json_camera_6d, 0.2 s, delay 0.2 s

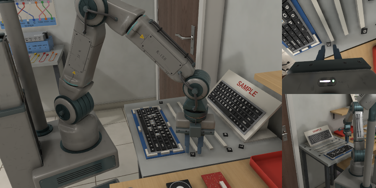R 167 175 739, 5 90 44, 98 3 -17, 26. Base. Camera 518, -5 -90 -44
{"arm": {"position": [0.167, 0.175, 0.739], "rotation": [0.167, -0.439, 0.883, 0.985, 0.026, -0.173], "gripper": 0.026}, "base": [0.000, 0.000, 0.000]}

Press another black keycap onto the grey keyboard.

{"arm": {"position": [0.167, 0.188, 0.746], "rotation": [0.158, -0.446, 0.881, 0.986, 0.027, -0.163], "gripper": 0.026}, "base": [0.000, 0.000, 0.000]}
